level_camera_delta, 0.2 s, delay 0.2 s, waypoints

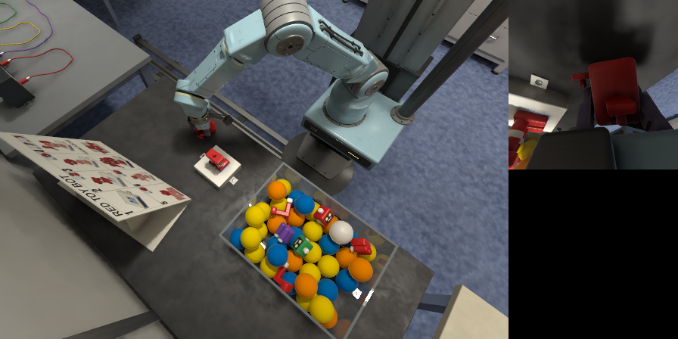R -160 733 479, 9 100 0, -5 0 100, 44. Base. Camera 763, 1 91 41, 100 -1 0

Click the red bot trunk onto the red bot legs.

R500487504500500500486 B500500500
